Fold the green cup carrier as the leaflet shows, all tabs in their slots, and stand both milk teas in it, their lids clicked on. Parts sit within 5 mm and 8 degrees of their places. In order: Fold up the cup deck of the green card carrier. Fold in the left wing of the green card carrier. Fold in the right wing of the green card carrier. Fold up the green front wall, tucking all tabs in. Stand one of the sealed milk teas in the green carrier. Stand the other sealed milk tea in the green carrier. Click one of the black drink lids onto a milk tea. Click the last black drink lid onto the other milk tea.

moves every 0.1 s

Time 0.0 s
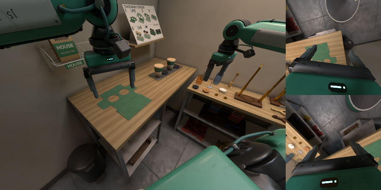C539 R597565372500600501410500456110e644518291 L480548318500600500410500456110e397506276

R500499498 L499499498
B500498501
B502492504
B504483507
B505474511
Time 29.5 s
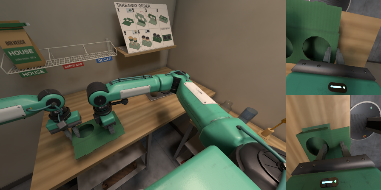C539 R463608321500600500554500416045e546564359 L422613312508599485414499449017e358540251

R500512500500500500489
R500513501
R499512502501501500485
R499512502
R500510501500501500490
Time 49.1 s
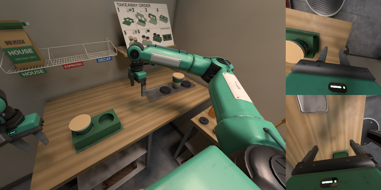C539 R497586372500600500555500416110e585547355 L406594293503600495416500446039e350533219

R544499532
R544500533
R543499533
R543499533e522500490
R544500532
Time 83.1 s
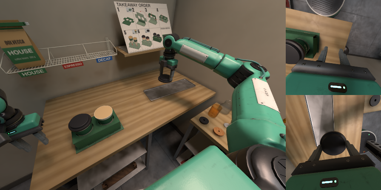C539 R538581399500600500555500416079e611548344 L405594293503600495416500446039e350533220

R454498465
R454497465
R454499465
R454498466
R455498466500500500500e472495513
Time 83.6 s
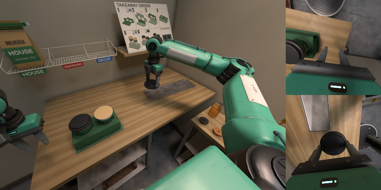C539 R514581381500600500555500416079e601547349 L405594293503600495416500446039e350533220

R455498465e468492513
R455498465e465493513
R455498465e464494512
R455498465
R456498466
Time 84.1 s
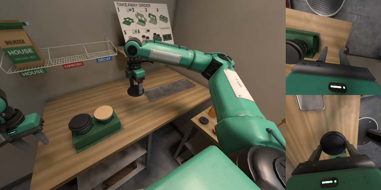C539 R491580363500600501555500416079e584543355 L406594293503600495416500446039e350533220

R455498466
R455499465
R456499465e454494505
R456500466e453492502
R456501466
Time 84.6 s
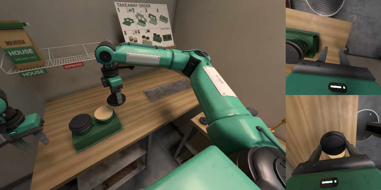C539 R467580345500600500555500416079e560540358 L406594293503600495416500446039e350533220

R457503467
R466503473
R477502482
R490501491
hold
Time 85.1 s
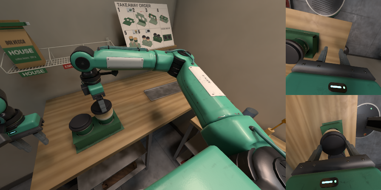C539 R454582335500600500555500416079e543539357 L406594293503600495416500446039e350533220

R501499499
hold
R501500500
R502508501
R502516503
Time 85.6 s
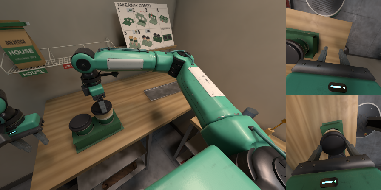C539 R454584336500600500555500416079e543540357 L406594293503600495416500446039e350533220

R501521502e501511502
R501521501e499508501
R502516499
R502511499
R502508500
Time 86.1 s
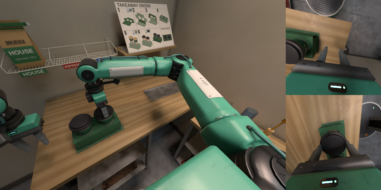C539 R454593336500600500555500416079e544544358 L406594293503600495416500446039e350533220

R501507500
R501509499
R501512500499500499497
R501515500
R501517499
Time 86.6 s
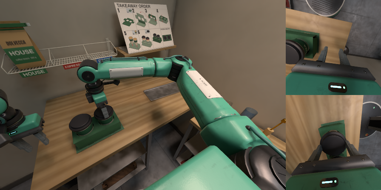C539 R453593337500600500555501416080e543545359 L405594293503600496416500446039e350533220

R501517499500500500500
hold
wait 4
R501510499
R501504499
R501500499
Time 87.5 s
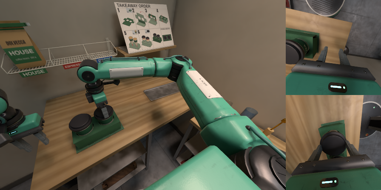C539 R453593337500600500554500416080e543545359 L405594293503600495416500446039e350533220

R501497499
R501496499
hold
hold
hold
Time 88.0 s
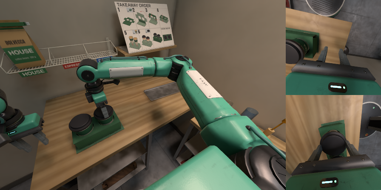C539 R453593336500600500555500416080e544545358 L406594293503600495416500446039e350533220

hold
hold
R502500499
R502501499500500500516
hold
R501500500
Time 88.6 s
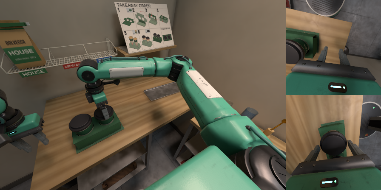C539 R453593336500600500555500416096e544545358 L406594293503600495416500446039e350533220

hold
R501498500
R502488499
R504476500500500500514 L501499499500500500540
R514467504 L501499499500500500540
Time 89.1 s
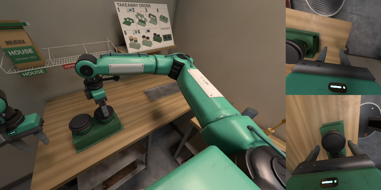C539 R454588336500600500555500416096e544543358 L406594293503600495416500446042e350533219

R526466509e524483500 L501499499500500500538
R540476514 L502499500
R546488516
R540496513
R528498509
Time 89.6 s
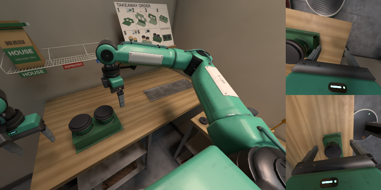C539 R473578343500600500555500416110e561539358 L405594293503600495416500446080e349533219

R514499504
hold
hold
hold
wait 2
R502500499
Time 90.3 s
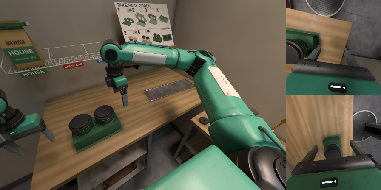C539 R475578344500600500555500416110e565540358 L405594293503600495416500446080e350533220

R503500500 L502499499
hold
hold
hold
hold
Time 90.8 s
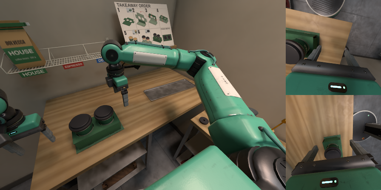C539 R476578345500600500555500416110e566540358 L406594293503600495416500446080e350533220

hold
hold
hold
hold
hold
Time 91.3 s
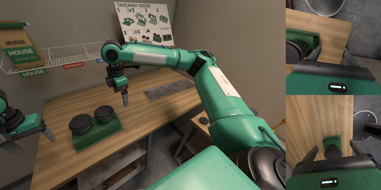C539 R476578345500600500555500416110e566540358 L406594293503600495416500446080e350533220

done
